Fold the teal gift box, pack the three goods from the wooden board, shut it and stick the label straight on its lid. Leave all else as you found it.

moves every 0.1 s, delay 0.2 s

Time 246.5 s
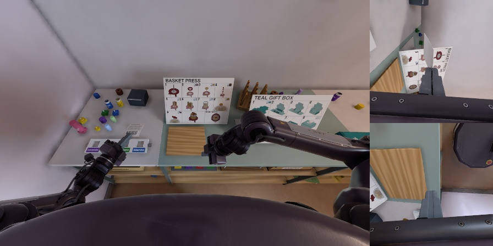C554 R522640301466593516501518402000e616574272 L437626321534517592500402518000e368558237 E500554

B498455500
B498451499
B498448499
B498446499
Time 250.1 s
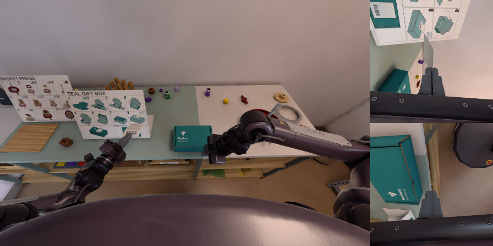C554 R522640301466593516501518402000e614574273 L436626321534517593500402518000e367558237 E500554

B498466499
B499469500
B499473500
B499477500
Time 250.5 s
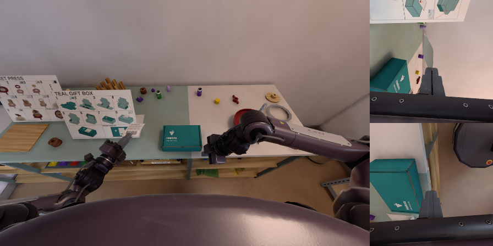C554 R522640301466593516501518402000e615574272 L436626321534517593500402518000e367558237 E500554

B499481500
B500485500
B500488500
B500492500
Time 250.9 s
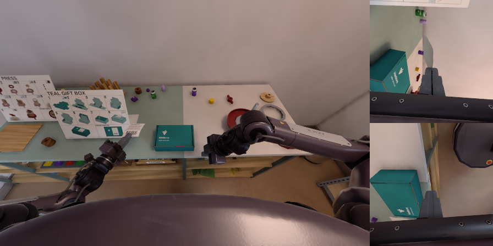C554 R522640302466593516501518402000e616574273 L436626321534517593500402518000e369558237 E500554

B500496500
hold
hold
hold
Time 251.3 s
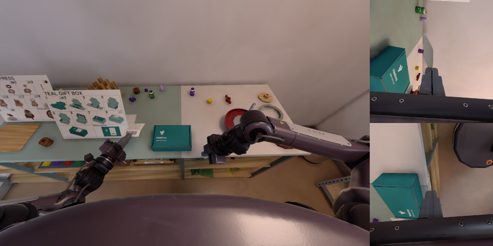C554 R522640301466593516501518402000e616574272 L436626321534517593500402518000e369558237 E500554

hold
hold
R500500503 L505500500
R494501520498500498500 L521507503
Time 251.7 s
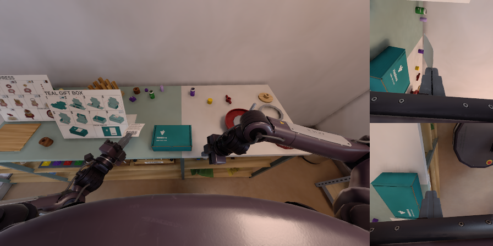C554 R522640301466593516501518402000e617574272 L437626321534517592500402518000e370558237 E500554

R487503539495500495500e470499539 L539515506
R484504549494501494500e464487546 L547519509
R484504550494501494500e462476544 L547519510
R485503548495500494500e460478538 L548518507
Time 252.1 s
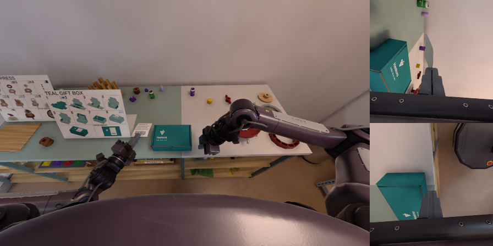C554 R518641314470595512501513401000e610574282 L448631324534517592500402518000e371566246 E500554

R486502547495500495500e457480533 L548517504e529544523
R486502546495501495500e453481529 L546517504
R487502544496501495500e452482524 L544517504500499500500
R492501528e467488515 L542515505
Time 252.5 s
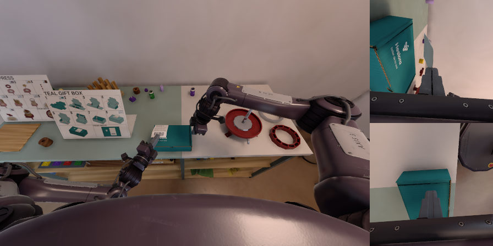C554 R511643335479598503501503400000e593565298 L469639327534516593500402518000e382585259 E500554

R498500510499500499500e488495504 L539514504
R502499499e498501500 L525507501
hold
hold
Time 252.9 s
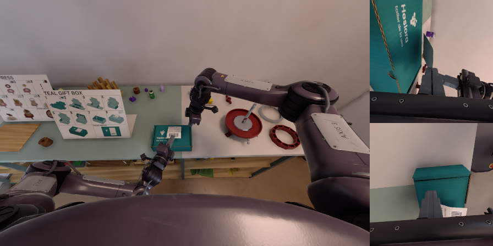C555 R508644345483598499501499400000e579559304 L486646329533516593499402518000e397600266 E500554

hold
hold
hold
R501500500 L501499500
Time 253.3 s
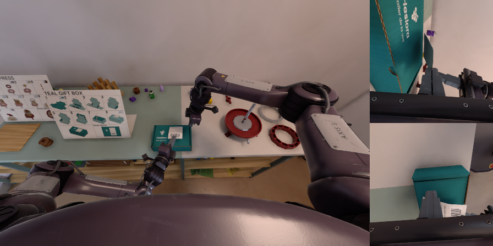C554 R508644345482598499501500400000e579560304 L487646329533516593500402518000e399601266 E500554

R501500500 L500499501
hold
hold
hold
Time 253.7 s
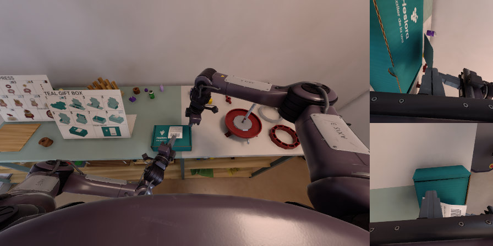C554 R508644345482598499501500400000e579560304 L486646329533516593500402518000e398601266 E500554

R484502497e486495504 L499505500
R468505494e473495507 L498509501500499500500
R462508491e469502506 L498511499496499500500
R462512490e468507504 L499512497492499500500
